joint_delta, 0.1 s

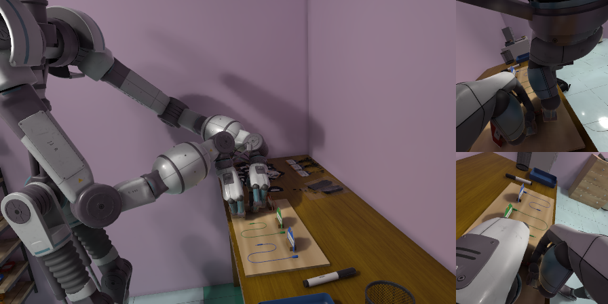R joints 27 0 -43 88 -12 -111 129, 571 55 11, 16 24 -96, 4 -97 -23, 0, tips 24 48 134, 27 68 137, 9 55 79. L joints 47 35 -61 78 98 -53 -53, 612 61 12, -18 -23 -96, -31 94 -16, 0, tips 23 -49 134, 28 -65 136, 9 -56 77. Torso joints 564. Base. Camera 622 -949 535, -8 96 -28, 99 6 -8

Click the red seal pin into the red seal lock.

R500500501499501502500501t504523486i505478485m500500500 L499499500498500501499500t502489494i502511493m500500500 B500500500
